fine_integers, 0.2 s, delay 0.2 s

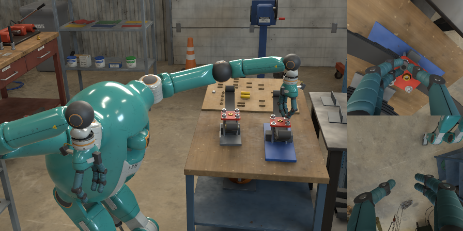R 267 -460 233, 0 0 -100, 0 100 0, 40, tips 0 -29 145, 12 28 146, -12 28 146. L 623 478 129, -1 1 -100, 74 -67 -1, 6, tips 0 12 145, 12 -12 146, -12 -10 147. Base. Camera 896 -1214 886, -40 82 -41, 91 42 -4
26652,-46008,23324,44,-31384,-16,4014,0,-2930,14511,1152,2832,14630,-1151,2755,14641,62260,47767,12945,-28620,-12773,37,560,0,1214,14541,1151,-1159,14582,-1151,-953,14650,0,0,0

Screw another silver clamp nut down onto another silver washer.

26665,-45993,23328,43,-31383,-14,4078,0,-2934,14506,1152,2842,14624,-1151,2732,14648,62089,47666,12832,-31332,-5,11,0,0,-96,13957,1152,-219,14221,-1151,-85,14300,2,7,1
